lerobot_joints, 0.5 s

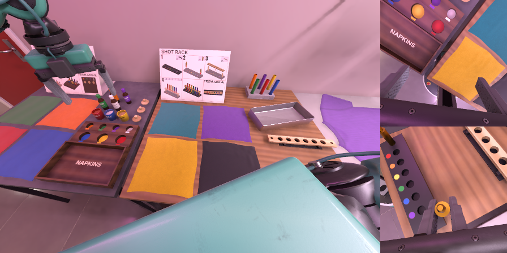R joints 22 137 -109 99 12 67 -154, 42 -675 940, 43 44 -79, 71 -71 0, 19. L joints 118 37 -93 105 -65 97 -111, 514 138 1142, 0 0 -100, 0 -100 0, 110. Torso joints 583. Base. Camera 124 -29 1369, 60 -22 -77, -35 -94 0
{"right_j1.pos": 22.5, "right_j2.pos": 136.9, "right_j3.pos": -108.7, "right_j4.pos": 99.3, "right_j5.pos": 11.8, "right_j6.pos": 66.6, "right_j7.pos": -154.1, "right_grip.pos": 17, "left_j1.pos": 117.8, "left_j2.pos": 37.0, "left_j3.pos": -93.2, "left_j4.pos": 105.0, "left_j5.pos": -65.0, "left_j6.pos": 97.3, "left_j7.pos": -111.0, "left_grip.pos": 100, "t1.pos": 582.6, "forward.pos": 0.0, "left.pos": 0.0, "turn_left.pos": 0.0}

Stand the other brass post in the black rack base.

{"right_j1.pos": 29.2, "right_j2.pos": 132.5, "right_j3.pos": -120.2, "right_j4.pos": 93.3, "right_j5.pos": 8.4, "right_j6.pos": 68.6, "right_j7.pos": -163.2, "right_grip.pos": 0, "left_j1.pos": 117.7, "left_j2.pos": 37.1, "left_j3.pos": -93.2, "left_j4.pos": 105.0, "left_j5.pos": -65.0, "left_j6.pos": 97.3, "left_j7.pos": -111.1, "left_grip.pos": 100, "t1.pos": 582.7, "forward.pos": 0.0, "left.pos": 0.0, "turn_left.pos": 0.0}
